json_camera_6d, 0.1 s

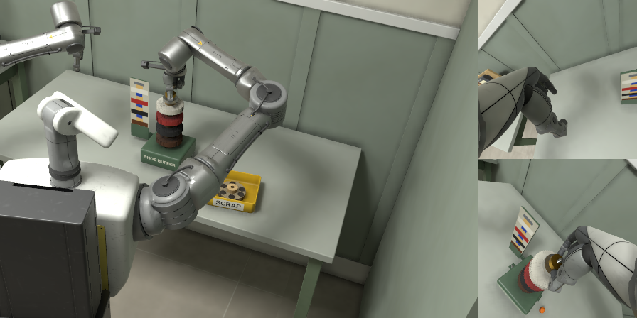R -224 -209 1783, -10 79 61, 1 -61 79, 20, tips 16 25 122, 17 76 123, 7 47 80, -11 43 71. L -519 -314 1764, -11 79 60, 15 61 -78, 41, tips 13 -11 130, 16 -91 131, 6 -47 80, -11 -43 71. Base. Camera 1929, 10 -79 -60
{"right": {"position": [-0.224, -0.209, 1.783], "rotation": [-0.995, -0.087, -0.052, 0.012, -0.609, 0.793], "gripper": 0.020, "thumb": [0.016, 0.025, 0.122], "index": [0.017, 0.076, 0.123], "middle": [0.007, 0.047, 0.080], "ring": [-0.011, 0.043, 0.071]}, "left": {"position": [-0.519, -0.314, 1.764], "rotation": [0.983, -0.010, 0.184, 0.151, 0.612, -0.777], "gripper": 0.041, "thumb": [0.013, -0.011, 0.130], "index": [0.016, -0.091, 0.131], "middle": [0.006, -0.047, 0.080], "ring": [-0.011, -0.043, 0.071]}, "base": [0.000, 0.000, 0.000]}

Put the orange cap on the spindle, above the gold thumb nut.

{"right": {"position": [-0.225, -0.210, 1.783], "rotation": [-0.995, -0.088, -0.053, 0.012, -0.609, 0.793], "gripper": 0.014, "thumb": [0.017, 0.030, 0.122], "index": [0.018, 0.071, 0.123], "middle": [0.007, 0.047, 0.080], "ring": [-0.011, 0.043, 0.071]}, "left": {"position": [-0.519, -0.314, 1.764], "rotation": [0.983, -0.008, 0.185, 0.151, 0.612, -0.776], "gripper": 0.041, "thumb": [0.013, -0.012, 0.130], "index": [0.016, -0.091, 0.130], "middle": [0.006, -0.047, 0.080], "ring": [-0.011, -0.043, 0.071]}, "base": [0.000, 0.000, 0.000]}
